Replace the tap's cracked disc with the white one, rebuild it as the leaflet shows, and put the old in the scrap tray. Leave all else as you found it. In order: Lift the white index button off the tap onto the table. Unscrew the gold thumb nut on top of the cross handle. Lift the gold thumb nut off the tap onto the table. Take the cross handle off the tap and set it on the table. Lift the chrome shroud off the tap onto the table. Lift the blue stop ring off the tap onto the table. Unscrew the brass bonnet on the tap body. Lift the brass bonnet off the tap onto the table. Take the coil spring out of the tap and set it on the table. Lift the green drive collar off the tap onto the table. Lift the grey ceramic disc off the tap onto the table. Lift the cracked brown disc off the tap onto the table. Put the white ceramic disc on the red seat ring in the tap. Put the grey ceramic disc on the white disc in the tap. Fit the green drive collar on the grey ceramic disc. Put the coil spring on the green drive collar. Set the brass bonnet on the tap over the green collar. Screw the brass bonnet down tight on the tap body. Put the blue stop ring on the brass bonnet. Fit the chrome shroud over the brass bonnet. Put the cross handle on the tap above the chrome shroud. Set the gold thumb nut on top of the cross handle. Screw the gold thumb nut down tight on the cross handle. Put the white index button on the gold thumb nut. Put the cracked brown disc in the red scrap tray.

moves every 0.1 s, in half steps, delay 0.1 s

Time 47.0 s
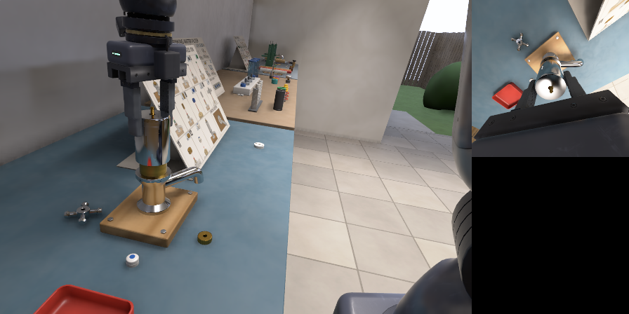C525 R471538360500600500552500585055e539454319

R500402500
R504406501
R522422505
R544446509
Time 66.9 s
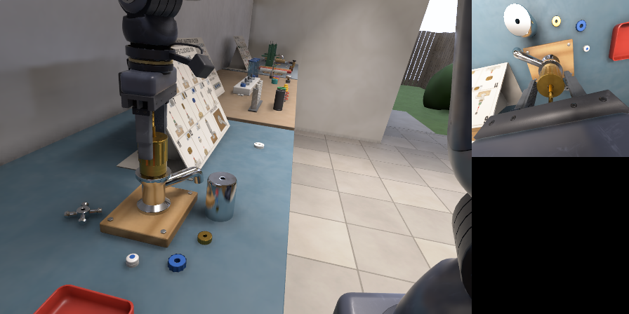C525 R471549360500600500492500400056e536456321

R500500500500498500460
R502500501502500501490
R502500501502492501490
R502500501500456500490
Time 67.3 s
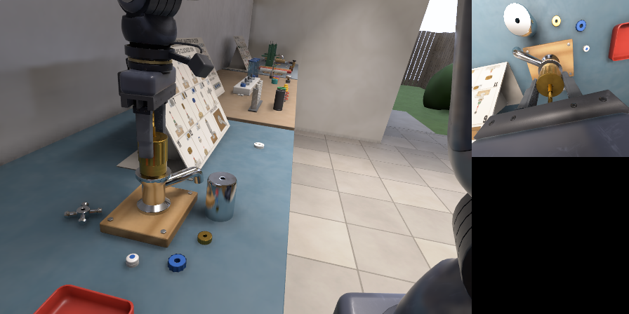C525 R471549360500600500493500400048e536456321

R502498501500416500500
R502498501500398500500
R502498501500394500500
R502498501500394500500
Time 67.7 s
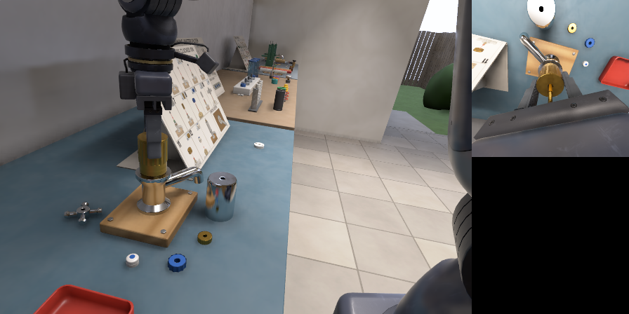C525 R471549360500600500543500410048e536456321

R502498501500394500500
R502498501500394500500
R502498501500392500500
R502498501500394500500
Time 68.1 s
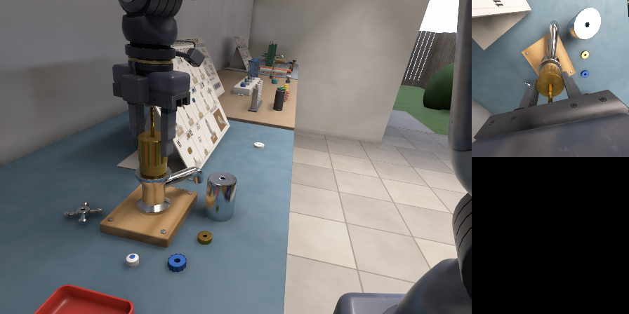C525 R471549360500600500597500477048e537455321

R500498503500394500500
R500498503498394499500
R500498503498394499500
R500498503500392500500
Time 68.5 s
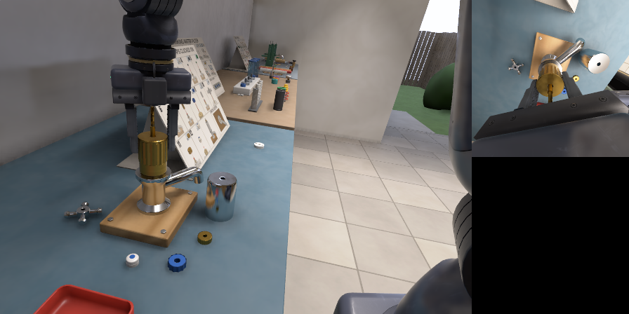C525 R471549360500600500589500545048e537455321

R499498502500394500500
R499498502500394500500
R499498502500394500500
R499498502500394500500
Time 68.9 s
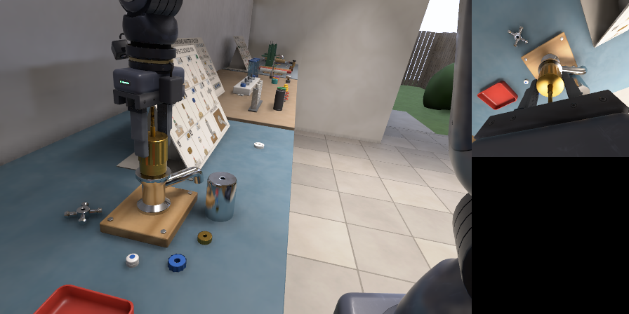C525 R472549360500600500521500598048e537455321

R499498502500392500500
R499498502500392500500
R500498500500394500500
R500498500500394500500
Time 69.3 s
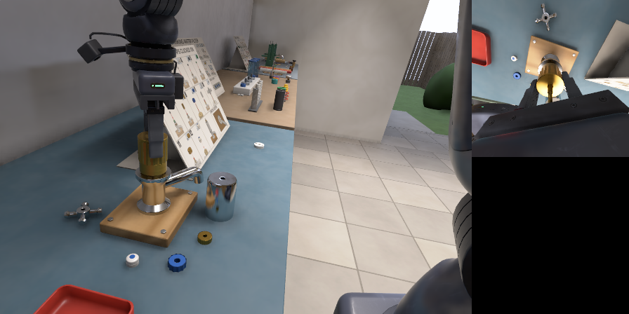C525 R471548360500600500444500583048e537455321

R500498500498396499500
R500498500498394499500
R500498500498392499500
R500498500498394499500
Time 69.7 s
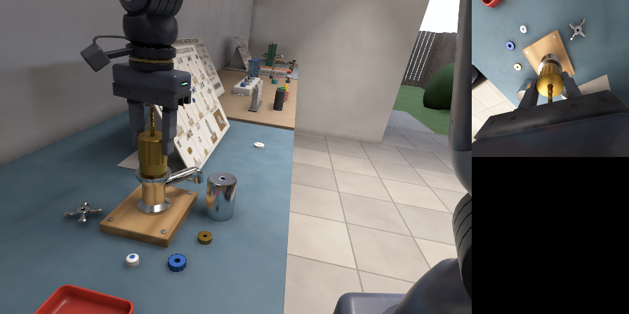C525 R471548360500600500401500517048e537455321

R500498500498396499500
R500498500498394499500
R501498498500402500500
R501498498500440500500
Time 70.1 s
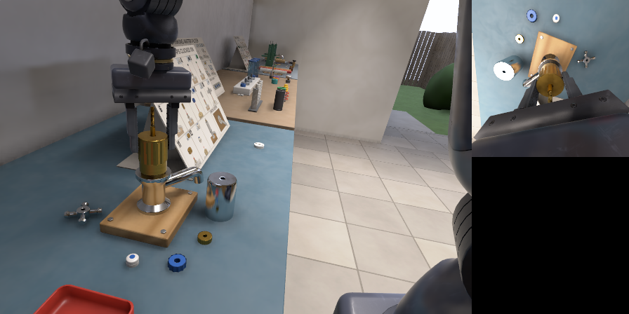C525 R471548360500600500418500442048e537455321

R501500498500478500500
hold
hold
R502500501500500500510
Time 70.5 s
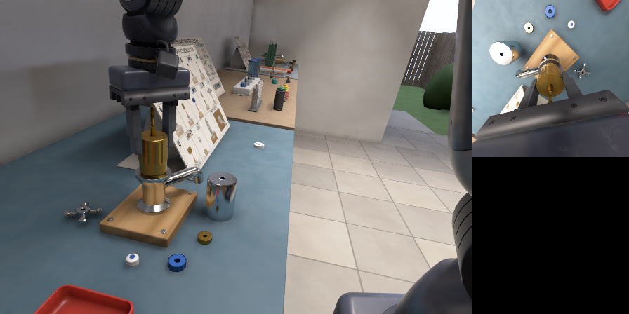C525 R471548360500600500430500428048e537455321

R502500501500500500508
hold
R501498498
R501498498500508500500
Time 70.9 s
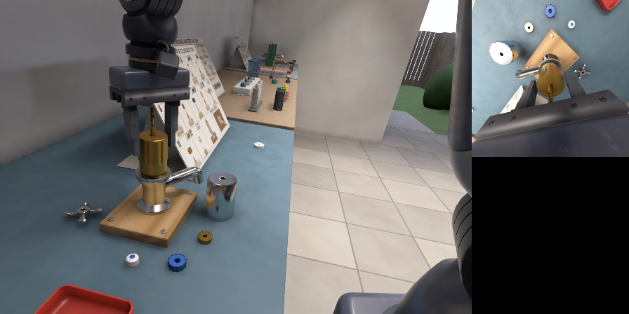C525 R471548360500600500430500428056e537455321

R501498498500544500500
R500500500500584500500
R500500500500602500500
R502500501501604498500
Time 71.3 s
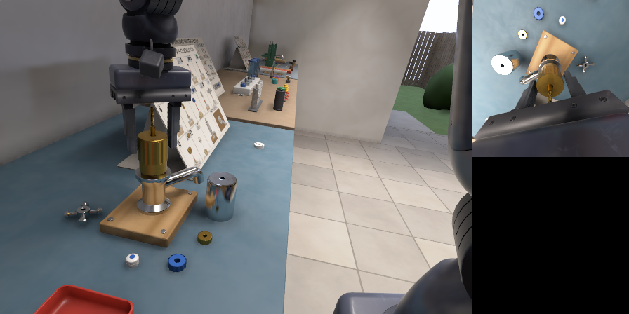C525 R471548360500600500411500455056e537455321

R503498500501604498500
R501498498500604500500
R501498498502606501500
R502500501502608501500
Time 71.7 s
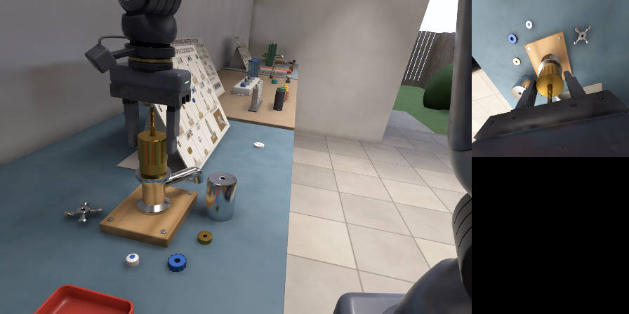C525 R471548360500600500405500531056e536455321

R500500500500606500500
R500500500500604500500
R501498498500604500500
R503498500500606500500
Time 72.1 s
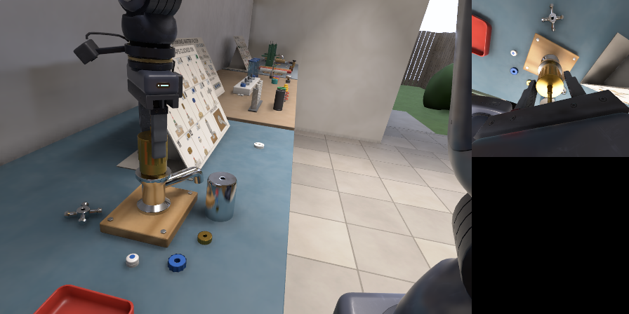C525 R471548360500600500466500594056e536455321

R502498501500606500500
R500500500500606500500
R501500498500604500500
R501500498500604500500
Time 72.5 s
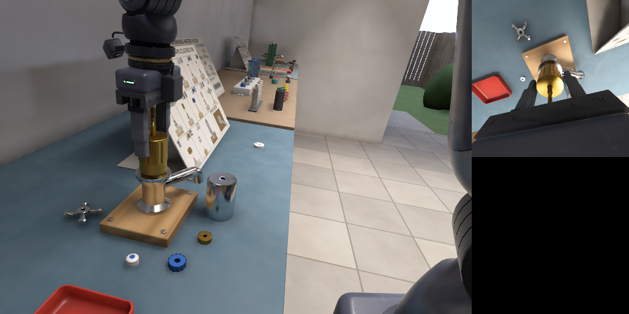C525 R471548360500600500535500594056e536455321

R502498501500606500500
R502498501502604501500
R501500498502604501500
R501500498500604500500
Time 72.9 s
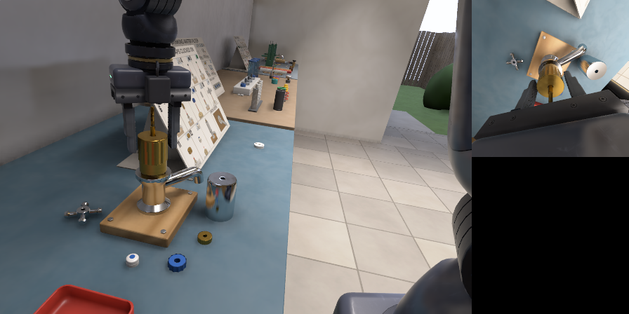C525 R471548361500600500591500540056e537455321

R500500500500606500500
R500498500500606500500
R501498498500606500500
R503500500500606500500
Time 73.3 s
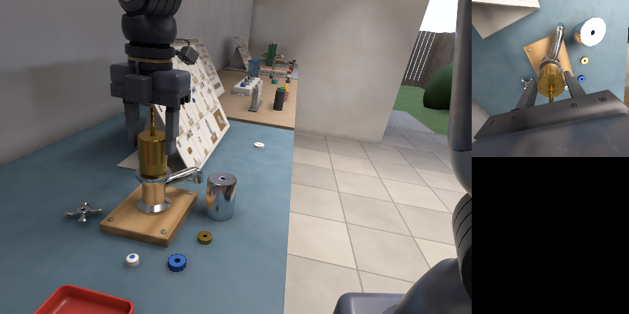C525 R471548360500600500593500463056e536456321

R502500501502604501500
R500498500502604501500
R501498498500606500500
R501500498500598500500
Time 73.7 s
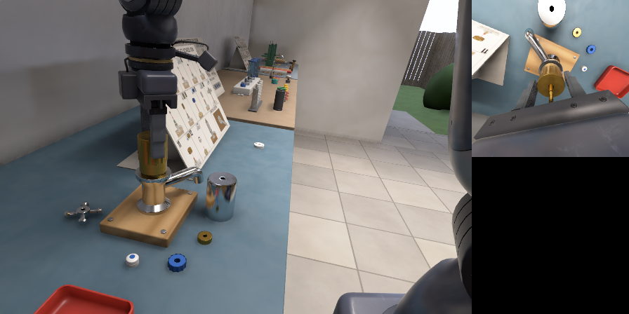C525 R471548360500600500538500408056e537455321

R502500501500562500500
R502498501500522500500
hold
R501500498500498500460
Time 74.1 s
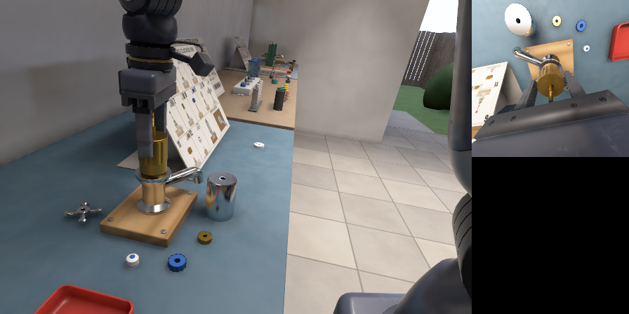C525 R471548360500600500491500400056e537455321

R501500498500498500460
R501500498500500500460
R502500501500500500490
R502498501500492500490
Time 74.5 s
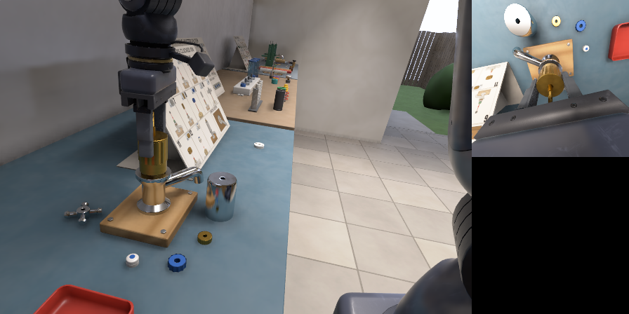C525 R471548360500600500492500400048e536455321

R502498501500456500490
R502498501500416500500
R500498500500398500500
R500498500500394500500
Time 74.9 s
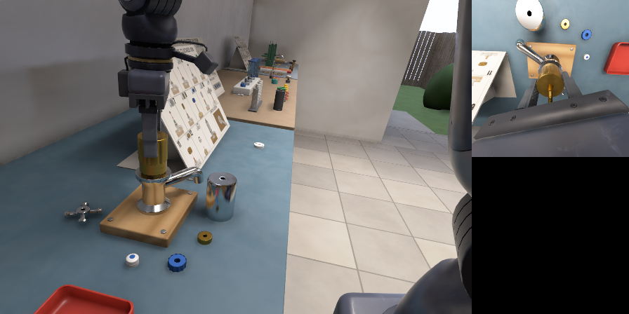C525 R471548360500600500524500403047e537455321

R502498501500394500500
R502498501500396500500
R502498501500396500500
R502498501500394500500
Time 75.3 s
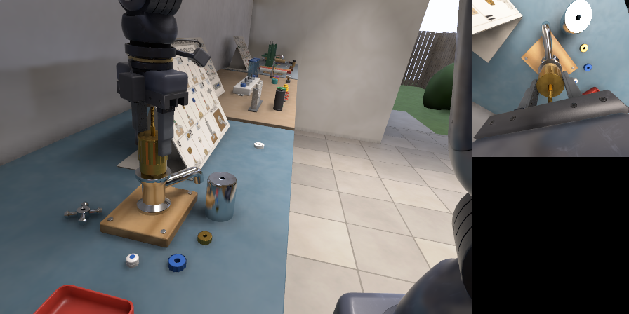C525 R471548360500600500591500458047e537455321

R502498501500394500500
R502498501498394499500
R500498500498394499500
R500498500498394499500
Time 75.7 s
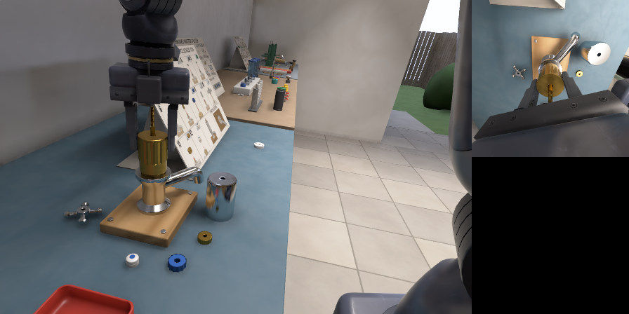C525 R471548360500600500596500526047e537455321

R500498500498396499500
R500498500498394499500
R500498500498394499500
R500498500500396500500
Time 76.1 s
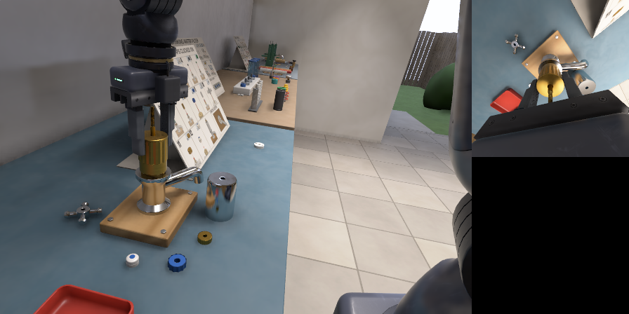C525 R471548360500600500547500588047e537455321

R500498500500396500500
R500498500500394500500
R500498500500396500500
R500498500498392499500
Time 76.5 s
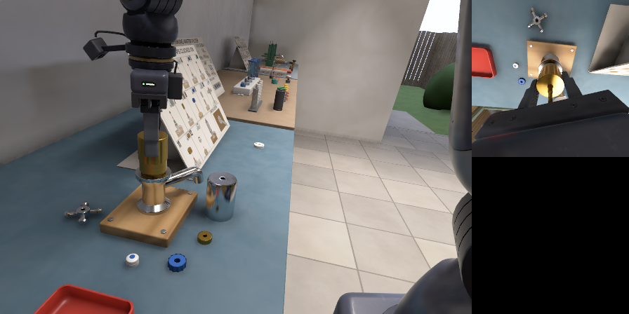C525 R471548360500600500462500593047e537455321

R500498500498392499500
R500498500498394499500
R500498500500396500500
R500498500500396500500
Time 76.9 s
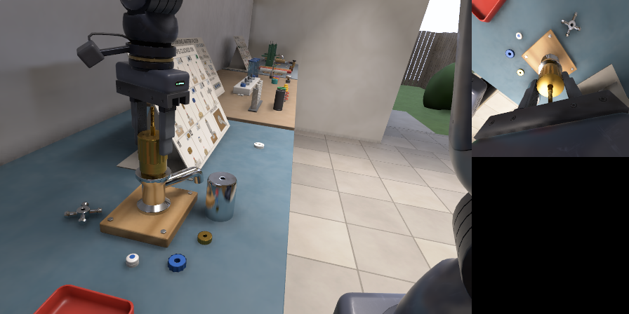C525 R471548360499600500411499545047e537455321

R500498500498392499500
R500498500501392498500
R500498500501394498500
R500498500500402500500
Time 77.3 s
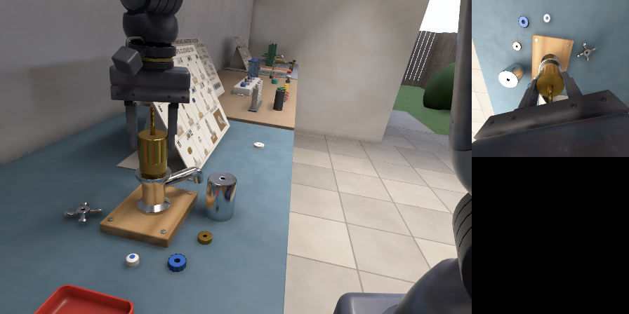C525 R471548360499600500409499459047e537455321

R500498500501438498500
hold
R500498500501496498500
hold
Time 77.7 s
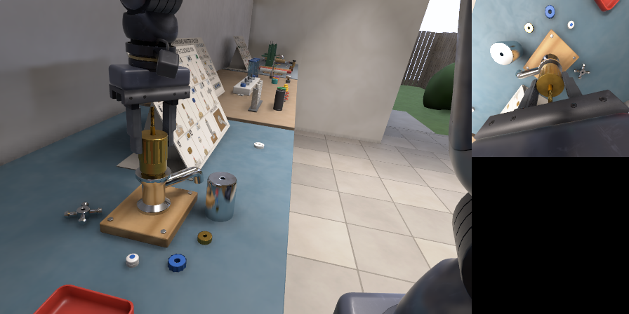C525 R471548360499600500430500429047e537455321

hold
R500500500501502498510
R500500500501502498509
hold
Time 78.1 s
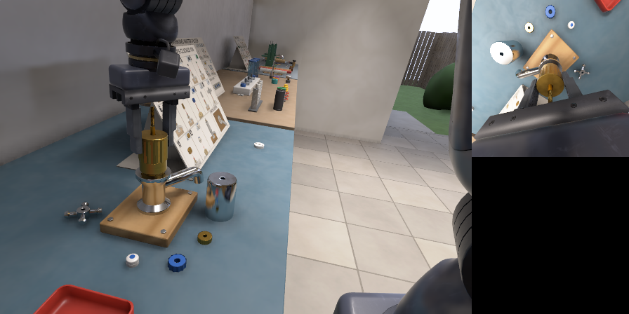C525 R471548360499600500430500428052e537455321

R503498500500500500500
R503498500500508500500
R503500500500544500500
R500500500500584500500
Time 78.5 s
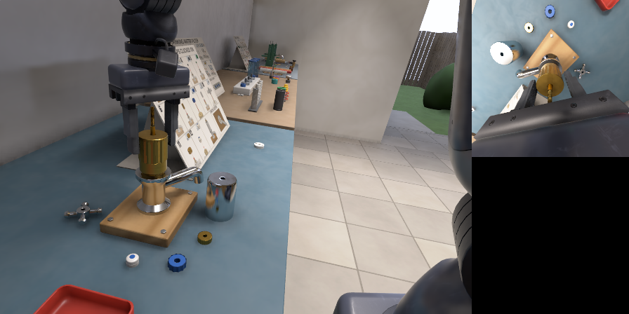C525 R471548360500600500429500430056e537455321

R500500500500602500500
R503498500500604500500
R503498500500608500500
R503500500500608500500
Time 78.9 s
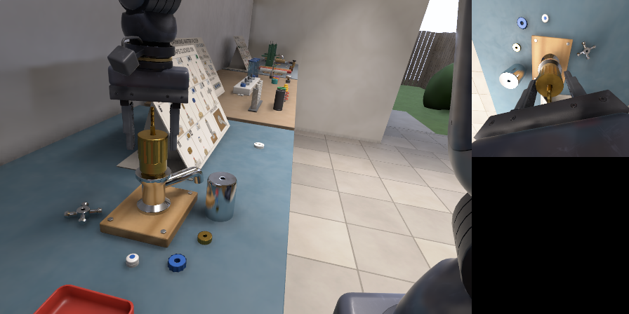C525 R471548360500600500400500492056e537455321

R500500500500604500500
R500500500500604500500
R500498500500608500500
R501498498500606500500
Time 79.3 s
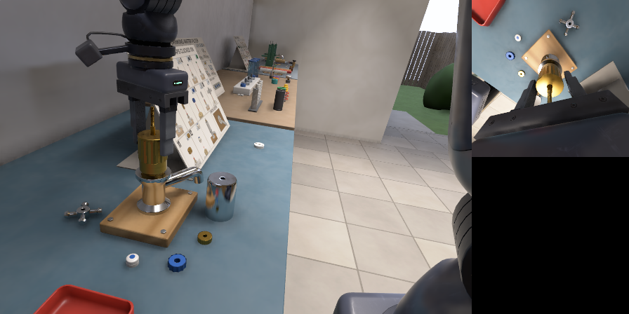C525 R471548360500600500425500566056e537455321

R503498500501604498500
R503500500501604498500
R500500500500604500500
R500500500502604501500
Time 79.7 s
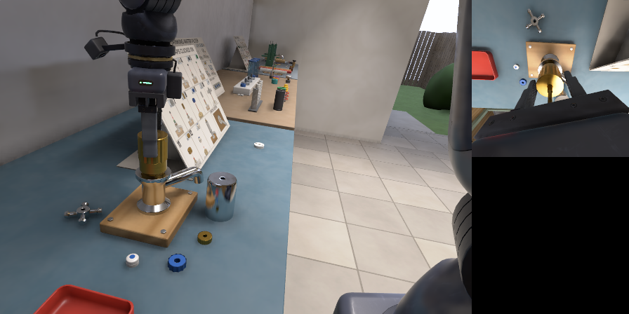C525 R471548360500600500505500600056e536455321

R500500500502606501500
R501498498500606500500
R503498500500604500500
R502500501500608500500
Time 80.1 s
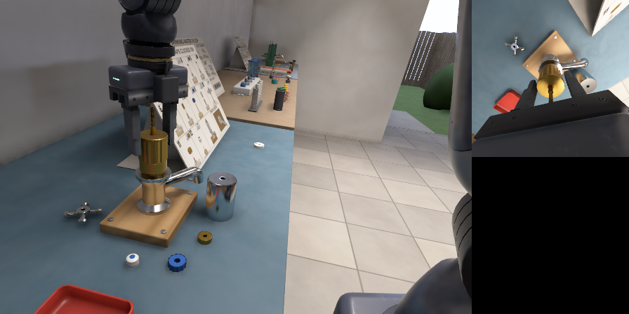C525 R471548360500600500575500567056e537455321

R500500500500608500500
R501498498502606501500
R501498498502606501500
R503498500500606500500
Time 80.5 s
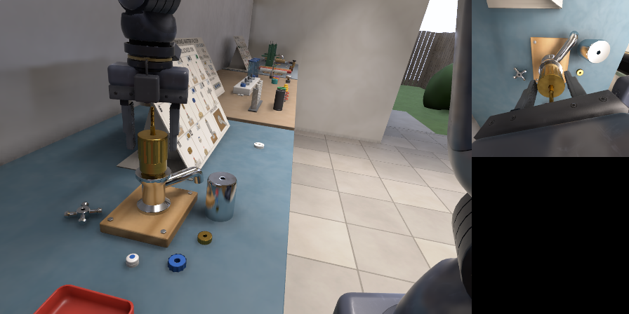C525 R471548360500600500600500502056e537455321

R502500501500606500500
R500500500500604500500
R501500498502606501500
R501498498502608501500
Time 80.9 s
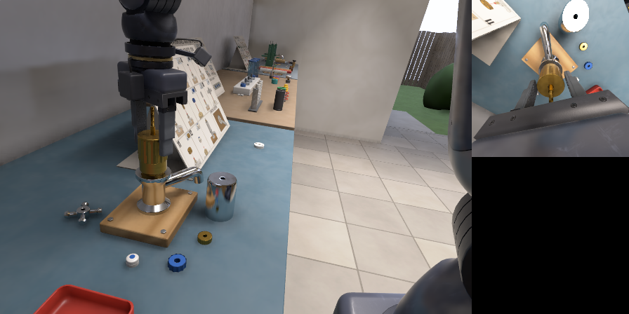C525 R471548360500600500564500423056e537455321

R500498500500604500500
R500500500500598500500
R502500501500562500500
hold
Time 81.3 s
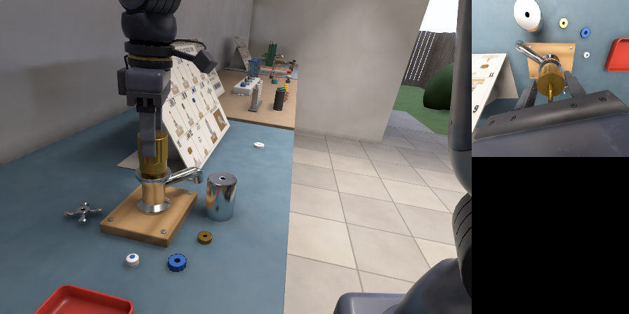C525 R471548360500600500501500400056e536455321

R501498498500502500500
R501500498500500500460
R500500500500500500460
R502500501500500500460
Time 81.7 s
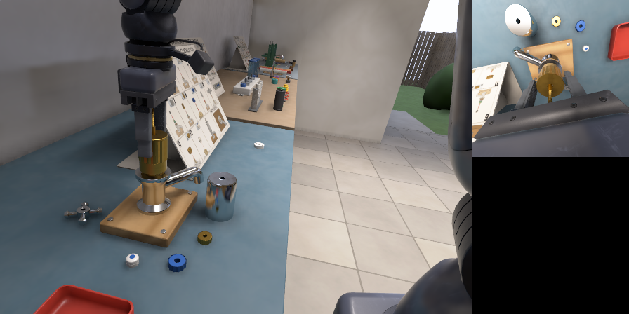C525 R471548360500600500492500400053e537455321

R502498501500500500490
R502498501500492500490
R502498501500456500490
R502498501500416500500
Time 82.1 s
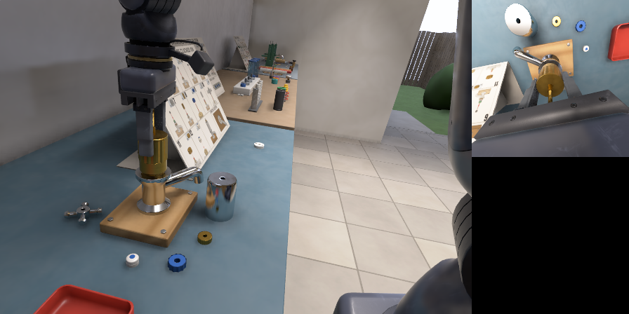C525 R471548360500600500499500400047e536455321

R502498501500398500500
R502498501500392500500
R502498501500392500500
R502498501500392500500
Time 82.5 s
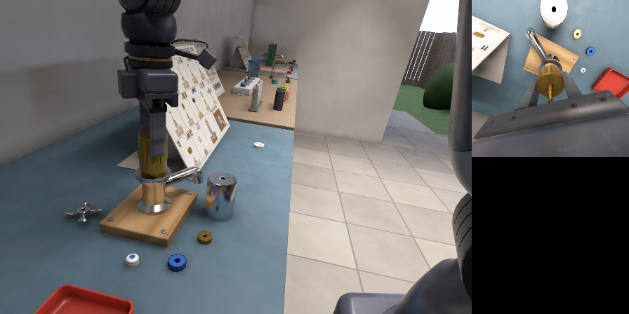C525 R471548360500600500560500420047e537455321

R502498501500392500500
R502498501498394499500
R502498501498394499500
R502498501498392499500
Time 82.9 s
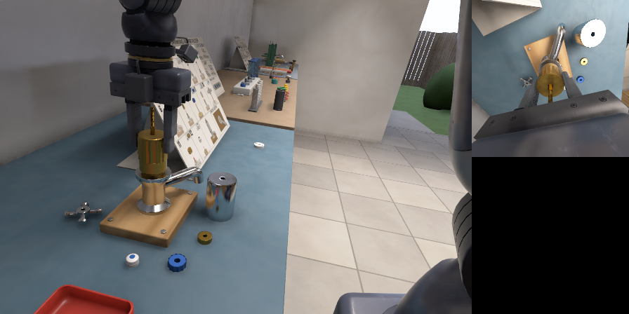C525 R471548360500600500599500486047e537455321

R500498503500392500500
R500498503500392500500
R499498502500394500500
R499498502500392500500
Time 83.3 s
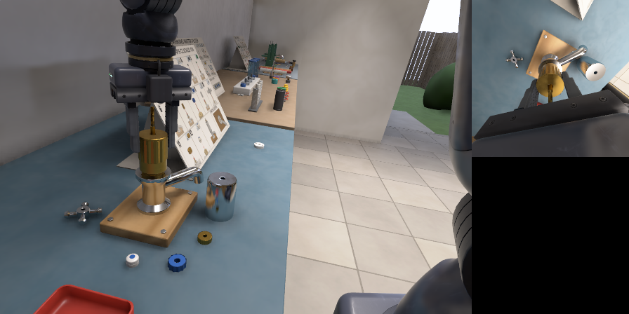C525 R471548360500600500572500569047e537455321

R499498502500394500500
R499498502500396500500
R499498502500394500500
R500498500500394500500
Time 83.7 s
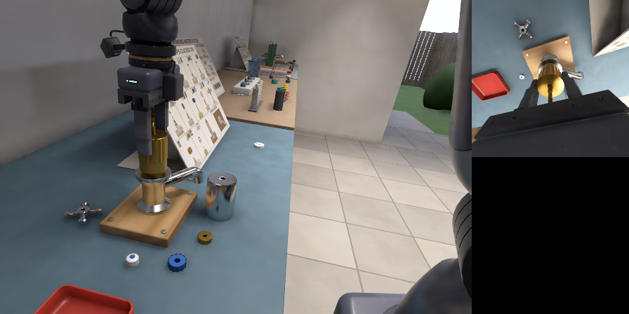C525 R471548360500600500501500600047e537455321

R500498500498392499500
R500498500498394499500
R500498500500392500500
R500498500498394499500
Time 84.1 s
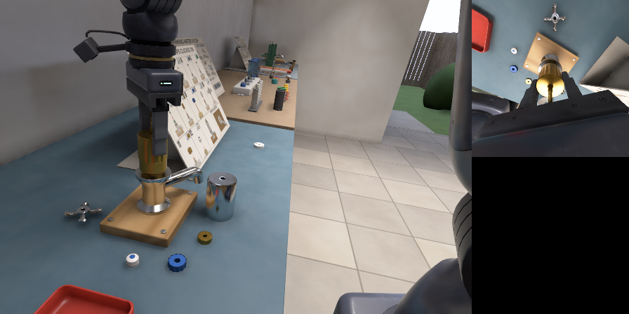C525 R471548360500600500429500570047e537455321

R500498500498392499500
R500496500498396499500
R500494500500396500500
R500494500500394500500
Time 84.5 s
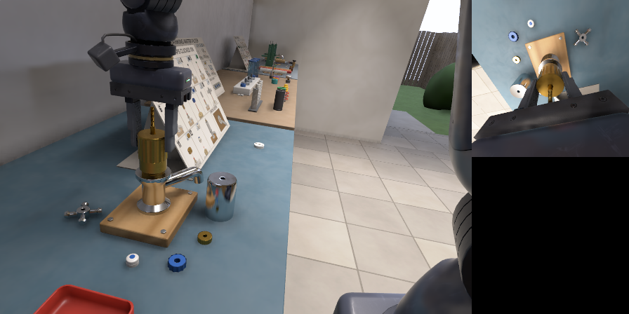C525 R471548360500600500400500498047e537455321

R500492500500394500500
R501494498500404500500
R503496500500440500500
R503498500500478500500
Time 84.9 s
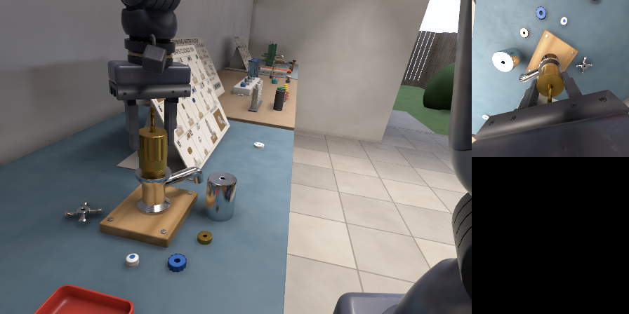C525 R471547360500600500427500431047e537455321

hold
hold
R500478500
R500456500
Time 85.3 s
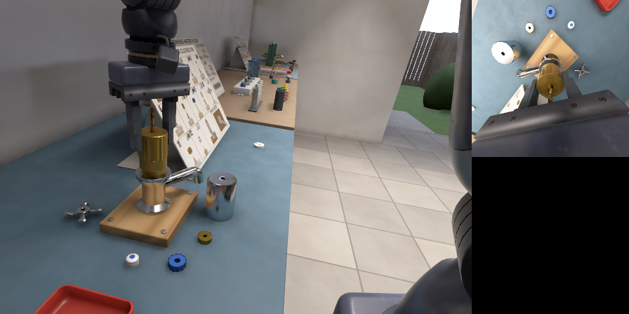C525 R471546360500600500430500428047e537455320

R500426500
R500404500
R500394500
R500398497
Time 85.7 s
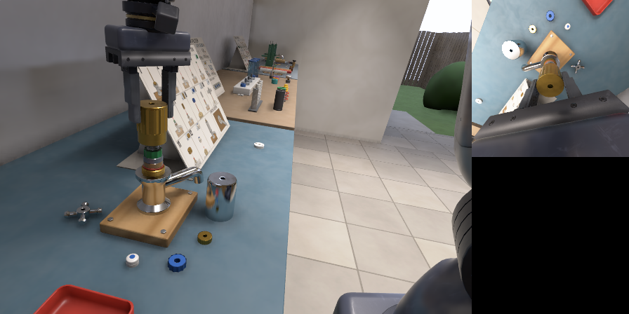C525 R471532360500600500430500428047e541453318

R490420484500508500500
R479442468500516500500
R472470458500526500500
R472492455500534500500
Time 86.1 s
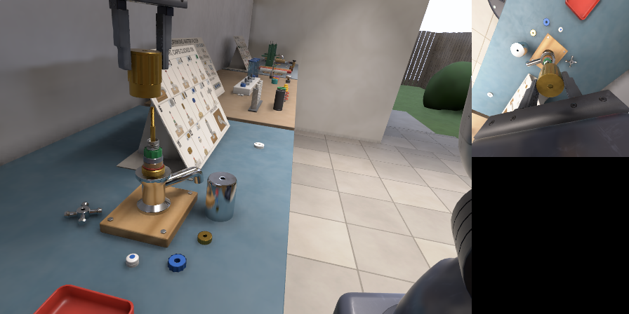C525 R469514357500600500426500433047e542452316

R474504459500536500500
R477508464500536500500
R481512470500536500500
R481518472500536500500
